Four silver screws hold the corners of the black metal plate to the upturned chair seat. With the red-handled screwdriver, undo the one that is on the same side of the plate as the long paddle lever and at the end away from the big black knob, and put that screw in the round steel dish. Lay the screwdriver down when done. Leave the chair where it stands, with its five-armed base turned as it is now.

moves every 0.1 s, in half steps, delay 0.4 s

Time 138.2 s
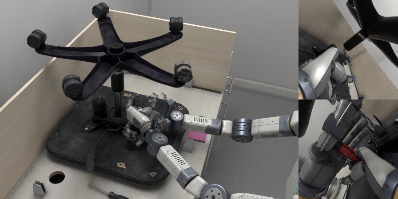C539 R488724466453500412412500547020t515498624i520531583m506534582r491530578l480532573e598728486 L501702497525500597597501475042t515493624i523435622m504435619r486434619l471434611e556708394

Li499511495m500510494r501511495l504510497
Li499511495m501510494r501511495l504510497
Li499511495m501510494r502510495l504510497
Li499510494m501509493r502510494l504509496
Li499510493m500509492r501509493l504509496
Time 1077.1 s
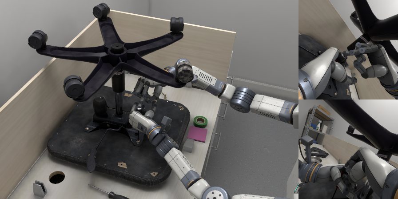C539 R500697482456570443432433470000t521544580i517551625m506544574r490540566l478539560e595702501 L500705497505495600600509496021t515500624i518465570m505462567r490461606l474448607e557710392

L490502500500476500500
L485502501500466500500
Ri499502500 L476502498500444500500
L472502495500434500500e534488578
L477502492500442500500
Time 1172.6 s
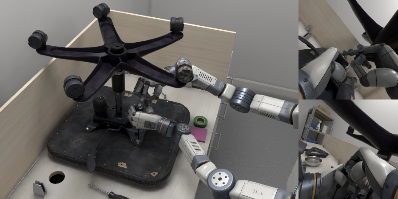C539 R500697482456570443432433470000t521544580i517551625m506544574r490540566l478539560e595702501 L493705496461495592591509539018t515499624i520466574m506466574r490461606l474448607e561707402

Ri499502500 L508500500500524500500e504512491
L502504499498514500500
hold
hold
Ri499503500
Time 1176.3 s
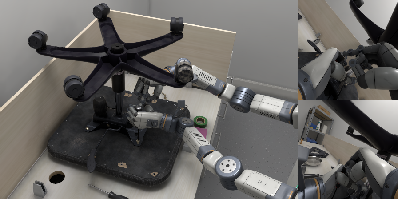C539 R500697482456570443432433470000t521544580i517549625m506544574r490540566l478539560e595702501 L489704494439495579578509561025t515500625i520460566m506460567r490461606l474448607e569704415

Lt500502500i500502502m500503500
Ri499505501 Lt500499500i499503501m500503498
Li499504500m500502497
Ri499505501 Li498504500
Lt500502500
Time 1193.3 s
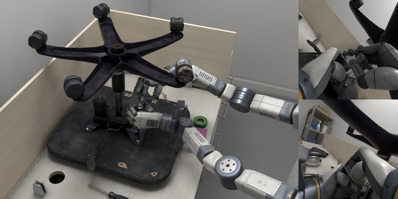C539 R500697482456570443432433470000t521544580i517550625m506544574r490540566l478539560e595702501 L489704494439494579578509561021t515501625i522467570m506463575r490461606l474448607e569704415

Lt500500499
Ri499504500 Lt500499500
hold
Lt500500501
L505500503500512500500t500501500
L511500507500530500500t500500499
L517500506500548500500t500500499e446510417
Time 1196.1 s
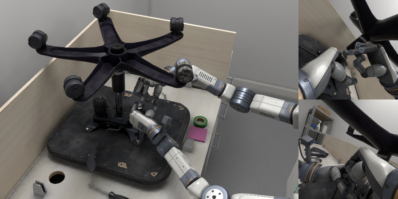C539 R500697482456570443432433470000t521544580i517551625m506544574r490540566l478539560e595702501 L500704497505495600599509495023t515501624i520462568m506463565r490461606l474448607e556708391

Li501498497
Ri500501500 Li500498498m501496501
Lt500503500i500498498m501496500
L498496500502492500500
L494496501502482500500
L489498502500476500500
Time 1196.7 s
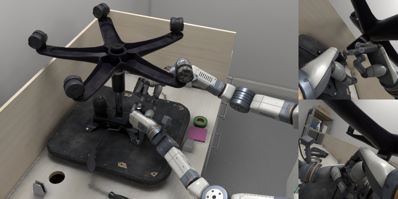C539 R500697482456570443432433470000t521544580i517551625m506544574r490540566l478539560e595702501 L500704497505495600599509495024t515500625i521460565m506460566r490461606l474448607e556708391

L487500503500470500500
Ri499501500 L480498499500452500500
L472500497500434500500
L474500496498436500500
L481500493498448500500
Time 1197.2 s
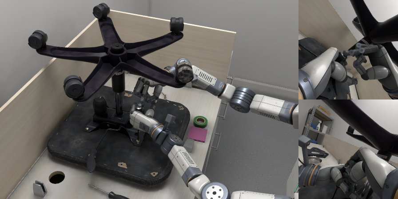C539 R500697482456570443432433470000t521544580i517551625m506544574r490540566l478539560e595702501 L497704497488494599599509513029t515503624i521459565m507460566r490461606l474448607e557706393

L485500494498458500500
L493500496500476500500
L498500500
hold
hold
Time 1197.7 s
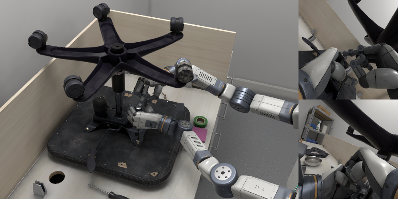C539 R500697482456570443432433470000t521544580i517550625m506544574r490540566l478539560e595702501 L490704495441495581580509559029t515503625i521459565m507460566r490461606l474448607e568704413

hold
Lt500497500i500502502m500501503
Ri499503500 Lt499502499i500502503m500500506
Lt499501499i500502503m500499507
Lt500499500i500501504m500499508
Li500502503
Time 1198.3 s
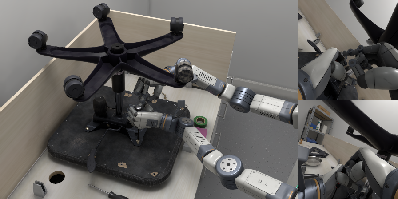C539 R500696482456570443432433470000t521544580i517549625m506544574r490540566l478539560e595702501 L489704494439494579578509562029t515503625i521459565m507460566r490461606l474448607e570703415

Ri499504501 Lt500501500i500502503m500503502
Lt500502500i499502502m500503498
Lt500499500i499503502
Ri499503500 Lt501497500
Li499503500m500500498
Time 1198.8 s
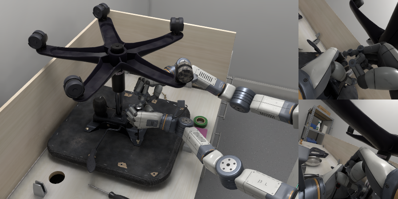C539 R500696482456570443432433470000t521544580i517549625m506544574r490540566l478539560e595702501 L489704494439494579578509562025t515501624i521463571m507460577r490461606l474448607e569703415

Lt500501500i500501499m500500499
Lt499501500i500499498
R498502500 L502500500500502500500t500499500i501497498
Ri499504501 L505500503500518500500t500498500i501497499
R499502498 L511500507500536500500i501496500
L519500507500554500500i501498501
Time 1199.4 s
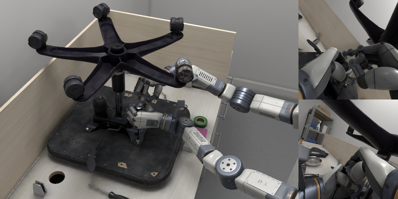C539 R500696482456570443432433470000t521544580i517549625m506544574r490540566l478539560e595702501 L489704494439494579578509561021t515501624i519467573m507462573r490461606l474448607e569703415

L527498509500568502500t500501500i500500502
Ri499503500 L526500504500560502500t500501500i500502502e467496432
L518502500500542500500i499504500
Ri499503500 L514500501500532500500t500499500i498505499
L512500501500528500500t500499500i498505498
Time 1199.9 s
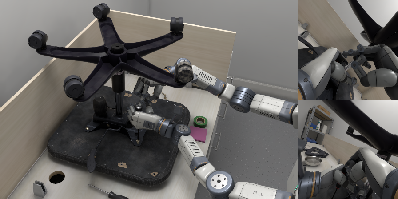C539 R500696482456570443432433470000t521544580i517551625m506544574r490540566l478539560e595701501 L495704497472494596596509528022t515500624i521462572m507463573r490461606l474448607e559707398

Ri499505501 L508500500500518500500t500501500i498503497
Li500499497
Lt500499500i501497499m500501499
Ri499506501 L498500500500500500500t500499500i502495502
Li502495502m500500499
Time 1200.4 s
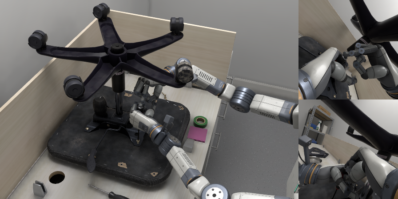C539 R500696482456570443432433470000t521544580i517548625m506544574r490540566l478539560e595701501 L500704497501494600600509499019t515500624i519468573m507463574r490461606l474448607e556708392

Li502495502m500499500
L500500500500500500500
Li500499496m499500494
Li499501493
Lm499500493
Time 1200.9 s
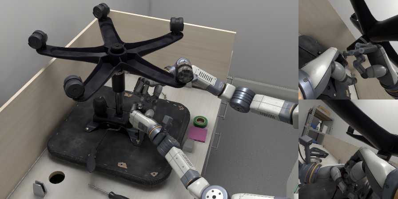C539 R500697482456570443432433470000t521544580i517551625m506544574r490540566l478539560e595702501 L500704497503494600600509498022t515500624i521463573m507463573r490461606l474448607e557708391

Lm498500493
Lt500502500m498500493
Lt500502500
Ri499503500 Lt500499500m500498495
R500502500 Lm501497497
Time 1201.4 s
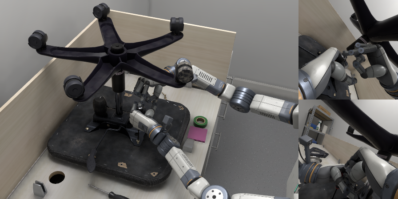C539 R500697482456570443432433470000t521544580i517551625m506544574r490540566l478539560e595702501 L500704497503494600600509498022t515500624i521462569m505464567r490461606l474448607e557708391

hold
hold
L494500501500486500500
L487500501500472500500
L484502500500460500500
L476502498500442500500
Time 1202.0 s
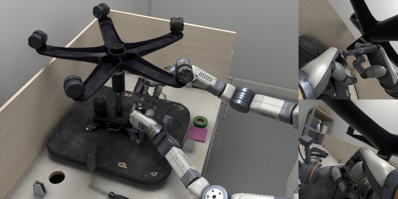C539 R500697482456570443432433470000t521544580i517551625m506544574r490540566l478539560e595702501 L500704497503494600600509498021t515499625i521463568m505464566r490461606l474448607e557708391

Ri499502500 L470502495498432500500
L477504494498440500500
L481504493500448500500
L487502493500464498500
hold
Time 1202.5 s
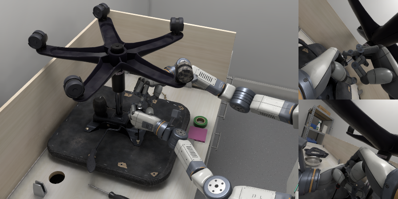C539 R500697482456570443432433470000t521544580i517551625m506544574r490540566l478539560e595702501 L494704496467494594594510533020t515499625i521463568m506464566r490461606l474448607e558706398

Ri499503500
hold
Lt500501500i500501501m500499500
Li500502503m500501506
Li500501504m500500508
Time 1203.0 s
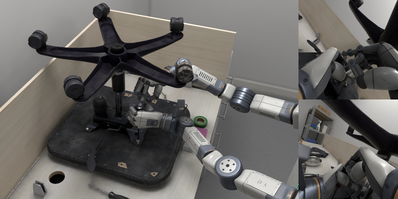C539 R500696482456570443432433470000t521544580i517550625m506544574r490540566l478539560e595702501 L489704494439495579578509561020t515499625i521463568m506464566r490461606l474448607e569704415

Li500501504m500499508
Ri499504501 Lt500501500i500501503m500501505
Li499502503m500502502
Lt500499500i499501501m500501499
Ri499503500 Lt500499500
hold
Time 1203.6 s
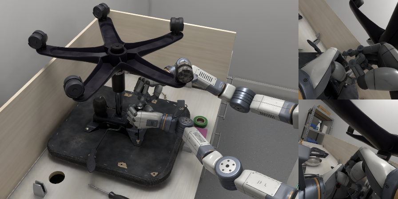C539 R500696482456570443432433470000t521544580i517550625m506544574r490540566l478539560e595702501 L489704494439495579578509561020t515500625i520465573m506465576r490461606l474448607e569704415

Ri500502500 Lt500501500
hold
Lt500500499
Lt500499500
Ri499504501
L503500503500510500500t500501500
L511500507500530502500e458510442
Ri499503500 L517500506500550502500t500500499
L525500506500566500500t500499500
L528500505500566500500
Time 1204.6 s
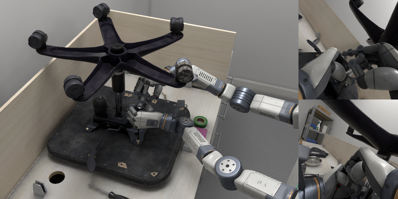C539 R500696482456570443432433470000t521544580i517550625m506544574r490540566l478539560e595702501 L490704495441495581580509559019t515500625i520466574m506465574r490461606l474448607e568704413

L520500503500548500500
L512502501500534500500t500501500
L511500498500528500500t500501500
L509500498500526500500t499500500e499508487
Ri499503500 L504502499500516500500t500499500
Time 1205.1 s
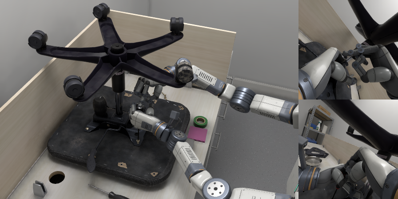C539 R500696482456570443432433470000t521544580i517550625m506544574r490540566l478539560e595702501 L497704497487495599599510513019t515499624i520466574m506465574r490461606l474448607e557706394

hold
L500502500
L500500500500500500500t500501500
Lt500501500
hold
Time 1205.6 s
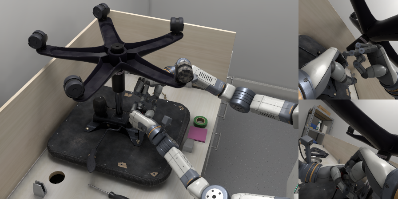C539 R500696482456570443432433470000t521544580i517550625m506544574r490540566l478539560e595702501 L500704497505495600599509495019t515500624i520466574m506465574r490461606l474448607e556708391

Li500499497m500499496
Li500499496m500500494
Ri499503500 Lt500499500i500499497m500499495
Lt500501500i500498497m500498496
Ri499503500 Lt499500500m500498497
Ri499503500 Lt500499500i500498498m500498497
